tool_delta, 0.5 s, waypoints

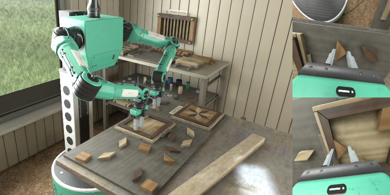R -6 740 1322, 0 100 0, 56 1 83, 44. L 107 753 1641, 0 100 0, 60 0 80, 37. Base. Camera 1511, 2 39 92, 100 -5 0

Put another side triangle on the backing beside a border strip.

R491491483500500500522 L500496469500500508495 B500500500
